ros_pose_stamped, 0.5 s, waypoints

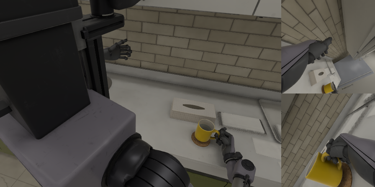R 561 -285 87, 29 96 6, 96 -28 -5, 0, tips 33 83 83, 20 29 90, 5 25 82, -11 37 57, -27 36 55. L 531 252 359, 2 -100 6, -100 -2 3, 0, tips 64 -96 79, 24 -80 105, 5 -84 111, -14 -78 106, -33 -69 91. Base. Camera -83 -262 749, 63 43 -64, 58 -82 3
right_pose: {position: {x: 0.5610, y: -0.2850, z: 0.0875}, orientation: {x: -0.560, y: -0.397, z: -0.572, w: 0.449}}
right_gripper: {position: 0.0000}
right_thumb: {thumb_x: 0.0332, thumb_y: 0.0834, thumb_z: 0.0834}
right_index: {index_x: 0.0197, index_y: 0.0287, index_z: 0.0900}
right_middle: {middle_x: 0.0050, middle_y: 0.0254, middle_z: 0.0820}
right_ring: {ring_x: -0.0112, ring_y: 0.0366, ring_z: 0.0565}
right_little: {little_x: -0.0268, little_y: 0.0359, little_z: 0.0549}
left_pose: {position: {x: 0.5307, y: 0.2522, z: 0.3588}, orientation: {x: 0.495, y: -0.473, z: 0.512, w: 0.518}}
left_gripper: {position: 0.0000}
left_thumb: {thumb_x: 0.0642, thumb_y: -0.0955, thumb_z: 0.0794}
left_index: {index_x: 0.0241, index_y: -0.0802, index_z: 0.1050}
left_middle: {middle_x: 0.0050, middle_y: -0.0839, middle_z: 0.1110}
left_ring: {ring_x: -0.0139, ring_y: -0.0780, ring_z: 0.1060}
left_little: {little_x: -0.0329, little_y: -0.0685, little_z: 0.0914}
base: {forward: 0.0000, left: 0.0000, turn_left: 0.000}

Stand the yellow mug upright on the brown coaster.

right_pose: {position: {x: 0.5607, y: -0.2846, z: 0.0774}, orientation: {x: -0.560, y: -0.395, z: -0.572, w: 0.451}}
right_thumb: {thumb_x: 0.0296, thumb_y: 0.0780, thumb_z: 0.0901}
right_index: {index_x: 0.0197, index_y: 0.0274, index_z: 0.0828}
right_middle: {middle_x: 0.0050, middle_y: 0.0261, middle_z: 0.0759}
right_ring: {ring_x: -0.0113, ring_y: 0.0349, ring_z: 0.0604}
right_little: {little_x: -0.0271, little_y: 0.0359, little_z: 0.0548}
left_pose: {position: {x: 0.5310, y: 0.2520, z: 0.3589}, orientation: {x: 0.495, y: -0.473, z: 0.512, w: 0.518}}
left_thumb: {thumb_x: 0.0640, thumb_y: -0.0961, thumb_z: 0.0793}
left_index: {index_x: 0.0243, index_y: -0.0809, index_z: 0.1050}
left_middle: {middle_x: 0.0050, middle_y: -0.0840, middle_z: 0.1110}
left_ring: {ring_x: -0.0138, ring_y: -0.0779, ring_z: 0.1054}
left_little: {little_x: -0.0329, little_y: -0.0686, little_z: 0.0915}
